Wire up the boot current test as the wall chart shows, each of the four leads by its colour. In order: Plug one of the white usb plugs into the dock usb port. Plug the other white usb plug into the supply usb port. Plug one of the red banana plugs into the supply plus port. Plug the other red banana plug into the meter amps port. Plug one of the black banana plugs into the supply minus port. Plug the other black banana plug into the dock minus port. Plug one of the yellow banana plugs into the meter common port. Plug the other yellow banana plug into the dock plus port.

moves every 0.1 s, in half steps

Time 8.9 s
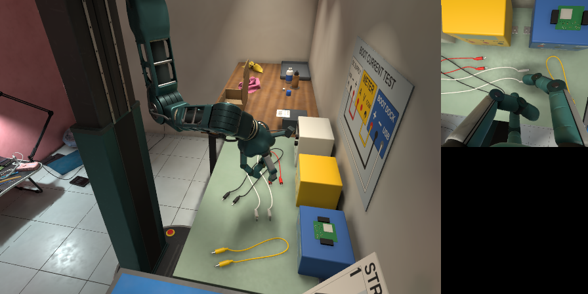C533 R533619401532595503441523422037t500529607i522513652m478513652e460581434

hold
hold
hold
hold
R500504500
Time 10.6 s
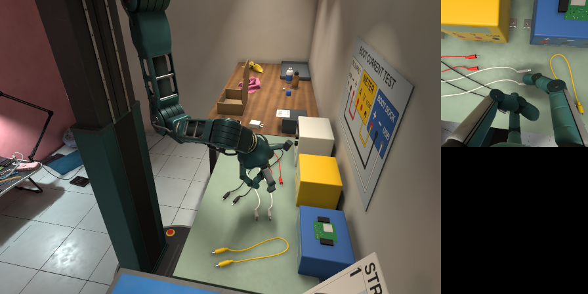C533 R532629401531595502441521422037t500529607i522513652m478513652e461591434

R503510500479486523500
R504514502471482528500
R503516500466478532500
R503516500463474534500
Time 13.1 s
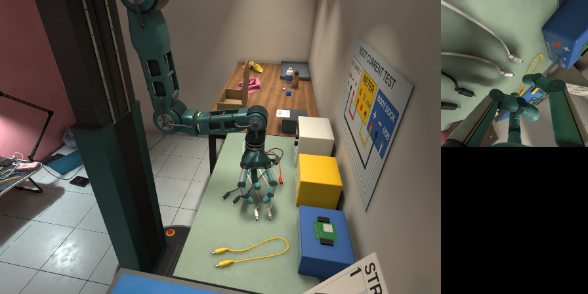C533 R528643399503575434503434425037t500529607i522513652m478513652e463591437

R547530493513484501500
R547530493513486501500
R535532494508490501500
R520532497506494501500
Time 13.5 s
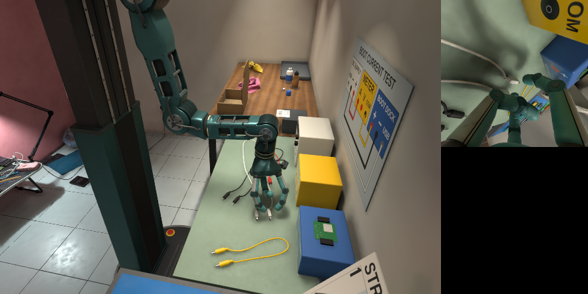C533 R537650398508580441510440421037t500529607i522513652m478513652e471590435

R510522500
R507510500
R511502502
R516498501
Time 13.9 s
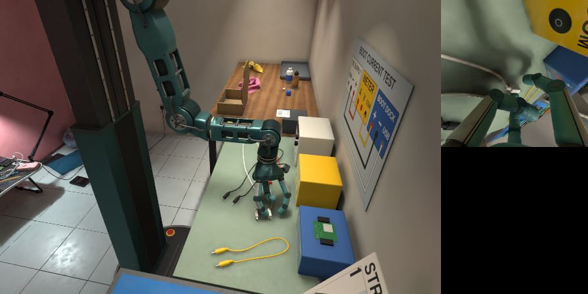C533 R539653398509581441511441420037t500529607i522513652m478513652e473589434

R520496500
R520498500
R518500501
R518500501
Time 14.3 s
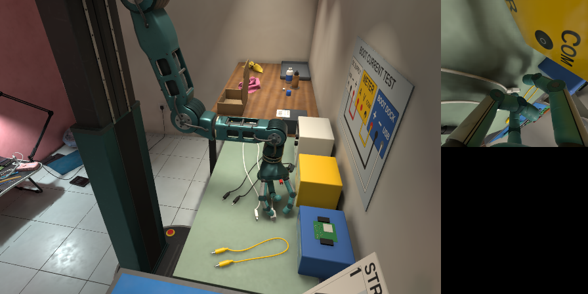C533 R543653398509581441512441420037t500529607i522513652m478513652e477588434

R516502501
R510504500
R507504500
R506504501
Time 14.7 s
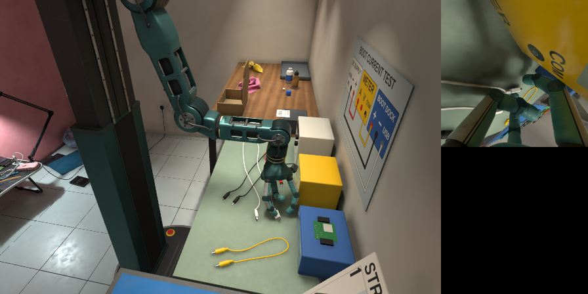C533 R546653398509581441511441420037t500529607i522513652m478513652e479588433

hold
R503500500
R500492500
R497484500
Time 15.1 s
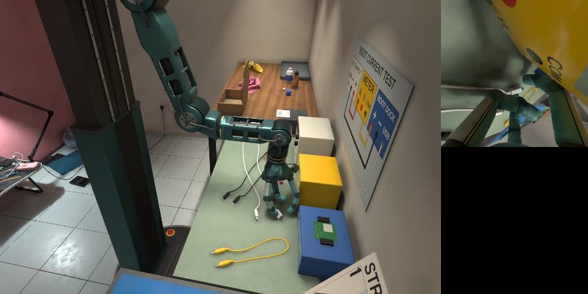C533 R547653398509581442512441420037t500529607i522513652m478513652e480587433

R487476499
R477474499
R472480498
R472488498
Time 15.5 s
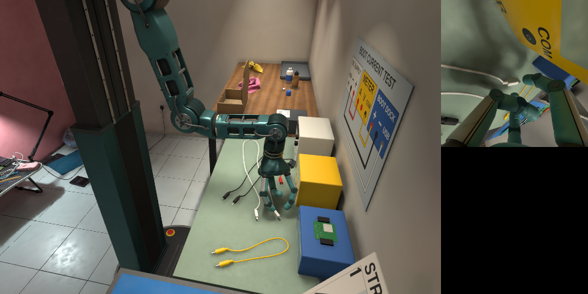C533 R543648398509581442511441420037t500529607i522513652m478513652e476589434

R482494499
R494498499
hold
hold
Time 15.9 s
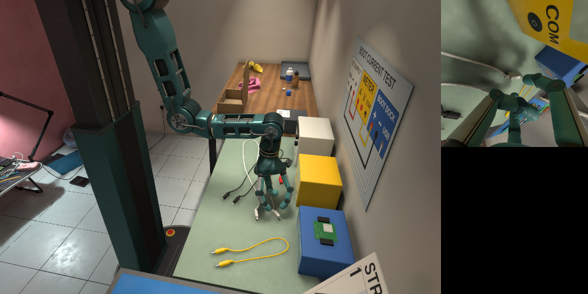C533 R540648398509581442511441420037t500529607i522513652m478513652e474589434

hold
hold
R499504498500488500500
R496506495500478500500
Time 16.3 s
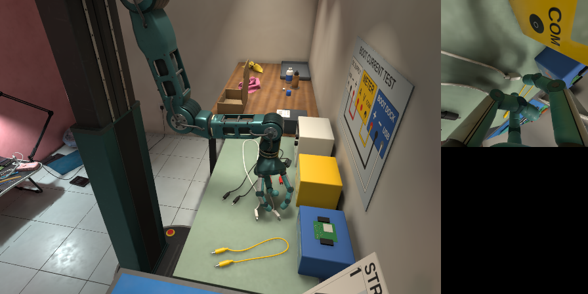C533 R540648398512581442516441421037t500529607i522513652m478513652e473589434

R495508494500474500500
R497508492500474500500
R496518495500480500500
R498524497500488500500
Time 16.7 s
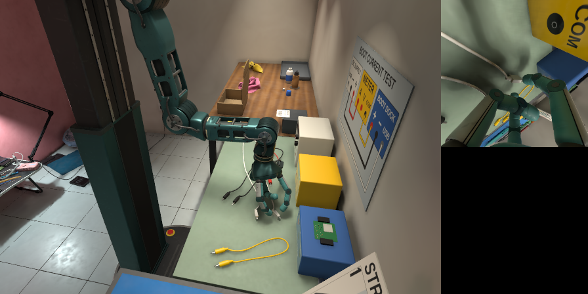C533 R540651397521581445528441424037t500529607i522513652m478513652e470590435

R496520498
R493510498
R488502497
R484498495
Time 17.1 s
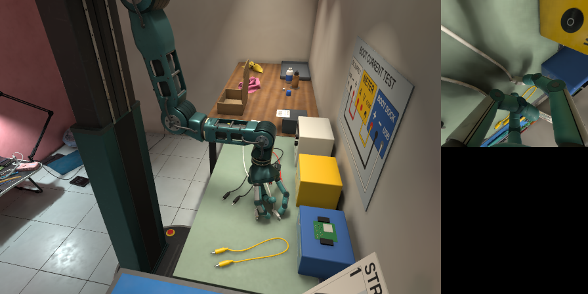C533 R538653396521581445529441425037t500529607i522513652m478513652e469590435

R481498491
R481498491
R482498493
R484500495
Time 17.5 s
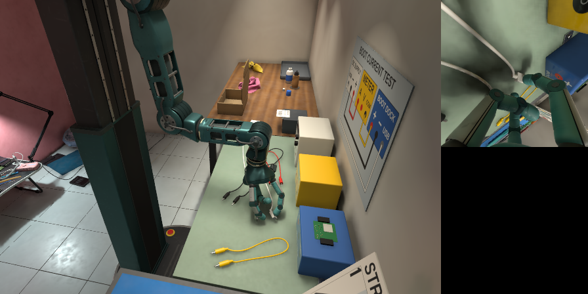C533 R534652394521581445529441424037t500529607i522513652m478513652e466590435

R486502495
R489504495
R492504496
R495504496
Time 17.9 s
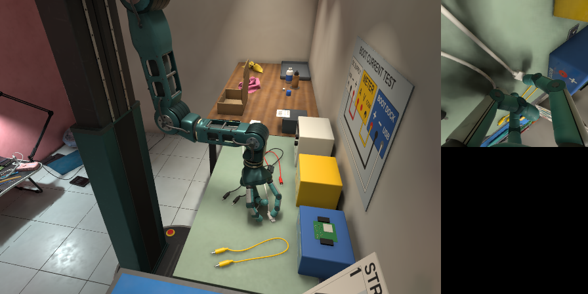C533 R533653394521581445529441425037t500529607i522513652m478513652e464591436

hold
R497502500
R498496501i499499501
R501488502i498499501
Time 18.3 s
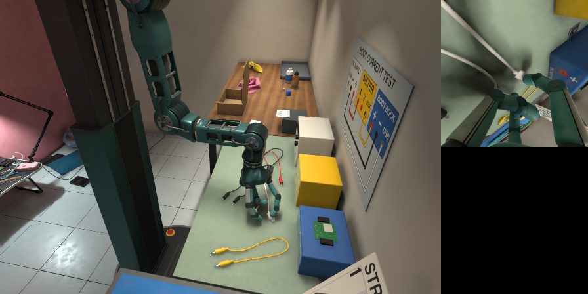C533 R532652394521581445529441425037t500529607i522513653m478513652e464591436

R512476503
R523472508i500500499
R527478510
R525486511
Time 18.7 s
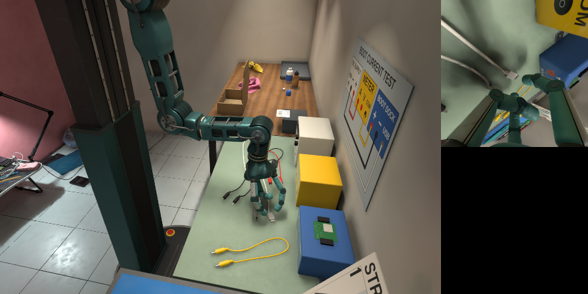C533 R536648395521581445529441425037t500529607i521512652m478513652e466590435

R516494505
hold
R500500500
hold
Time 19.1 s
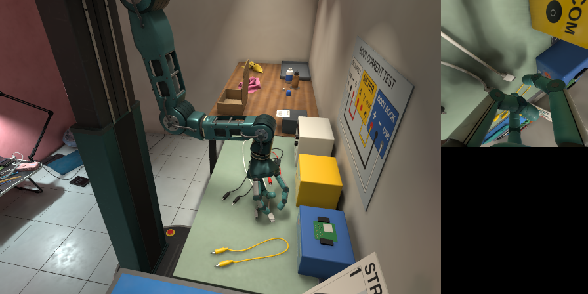C533 R538647396521581445529441425037t500529607i522513652m478513652e468590435

Ri495497500m505497500
hold
hold
hold
hold
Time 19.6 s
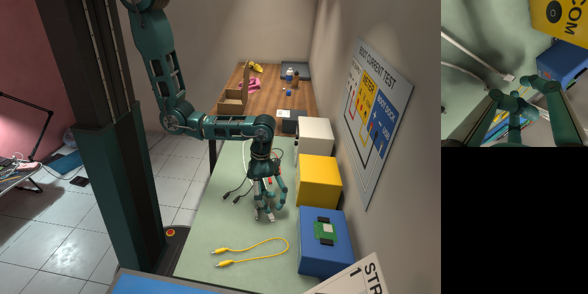C533 R538647396521581445529441425030t500529607i517510652m482510652e468590435

hold
hold
hold
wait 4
R500508503494512499500
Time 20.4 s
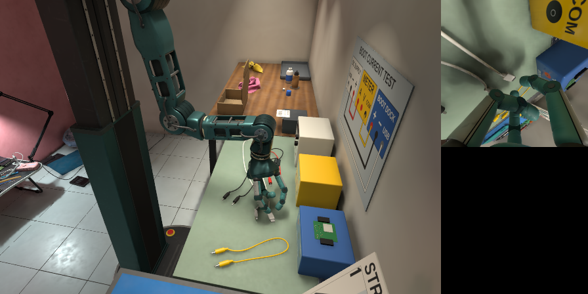C533 R538647396521581445529441425029t500529607i517510652m483510652e468590435

R501518504488524497500
R500526507485528496500
R500528507488524497500
R501530504493516498500
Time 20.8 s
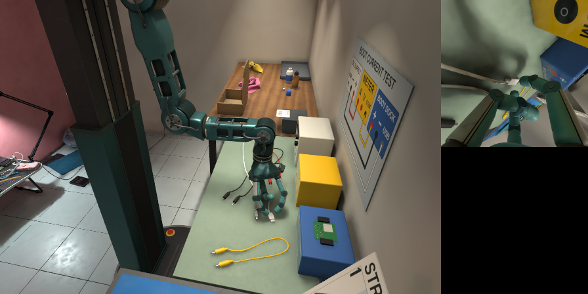C533 R538652396512575435515434426029t500529607i517510652m483510652e469590436

R500530500
R499520498
hold
Ri502501502
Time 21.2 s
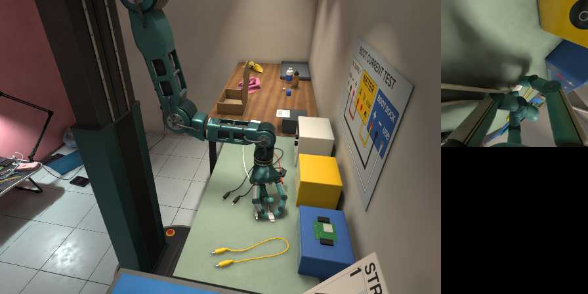C533 R538655396511574434512433427029t500529607i516509652m483510652e470590436

Rm501499501
Ri503502503
R497504500
Ri504502503m502499500
Ri503502501m502499499
hold
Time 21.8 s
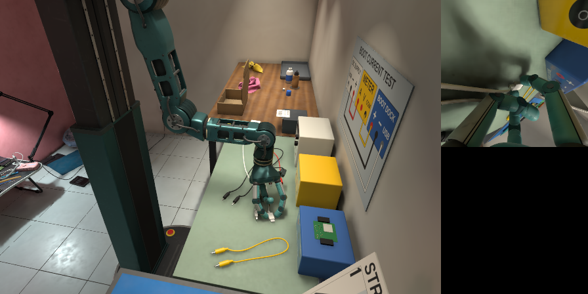C533 R538655396511574434512433427030t500529607i518510654m483510653e470590436

hold
Ri490494496m510494496
R498504501i488493495m511494495
Ri489494496
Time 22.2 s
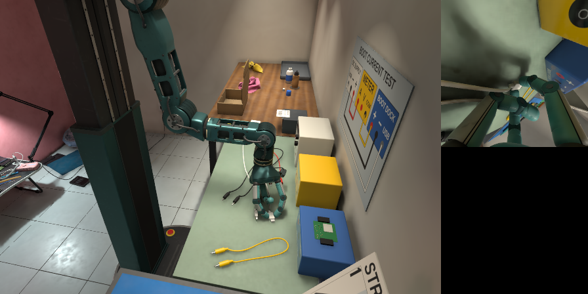C533 R538655396511574433512433427026t500529607i516509653m486508652e470590436

Ri494496497m507496496
Ri495496498m506496497
Ri495496498m505496497
Ri495496498m505496498
Ri496496498m505496498
Ri496495498m504496498
Ri496495498m504496498
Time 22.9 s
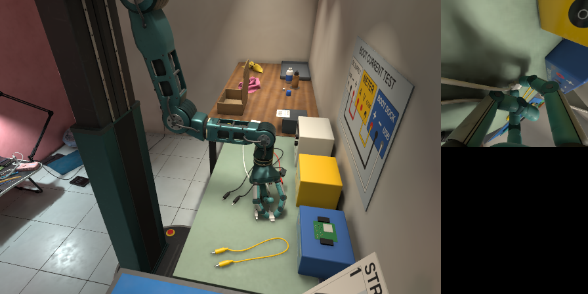C533 R538655396511574433512433427026t500529607i516509653m486508652e470590436

Ri497495498m504496498
Ri497495498m503496498
R498504501i497495498m503496498
R498500501i497495498m503496498
R498496501i498494498m502496498
R500494500i497494498m503495498
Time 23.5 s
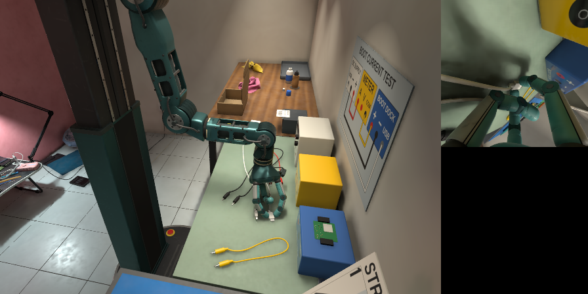C533 R537655396511574434512433427026t500529607i516509653m486508651e470590436

R500492500i497494498m503495498
R500494500
hold
hold
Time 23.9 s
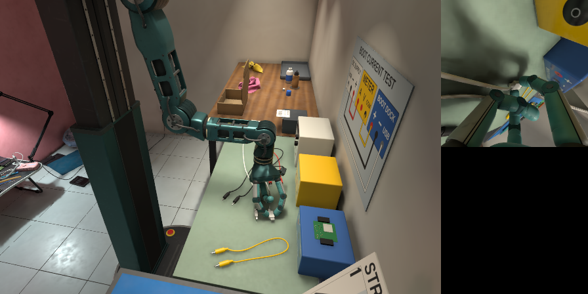C533 R537654396511574434512433427026t500529607i516509653m486508651e469590436

hold
R492486476492500499500
R483474446483500497500
R472476411480502497500
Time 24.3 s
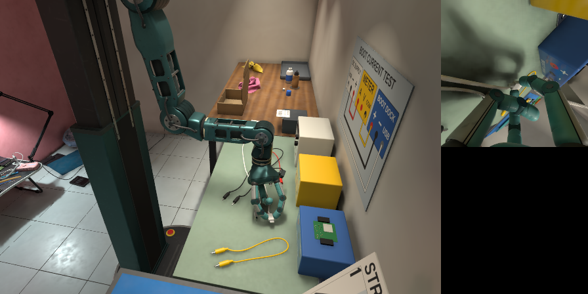C533 R535650389511569429511428431026t500529607i516509653m486508651e468590436

R469484389482502496500
R464492380496504498500
R466494386510502503500
R474496403517502503500
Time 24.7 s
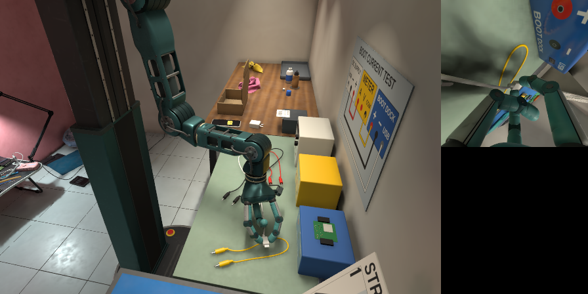C533 R528648366510570429510428431026t500529607i516509653m486508651e468590432

R481500430517502503500
R489500461511502502500
hold
hold
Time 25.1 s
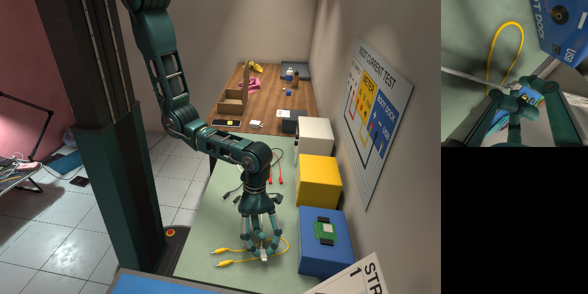C533 R526649359510574434510433426026t500529607i516509653m486508651e471589426

hold
hold
hold
R500516497
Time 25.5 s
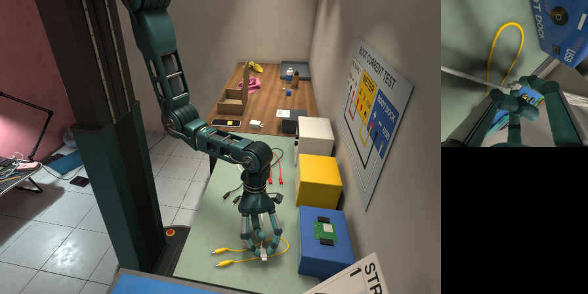C533 R526649359509574433510433427026t500529607i516509653m486508651e471589426

R499530496
R499534496
R500528500
R500516500
